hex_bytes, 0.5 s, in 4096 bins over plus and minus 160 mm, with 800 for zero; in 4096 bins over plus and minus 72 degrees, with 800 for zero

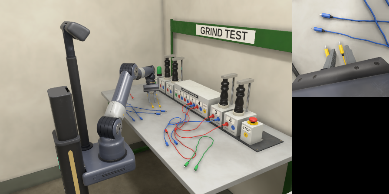R 13 684 1644, 5 90 -43, -99 0 -11, 28. Base. Camera 1581, -2 37 93, 100 5 0

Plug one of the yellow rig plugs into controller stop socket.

7557ED9497F37F17F9BF3800800800
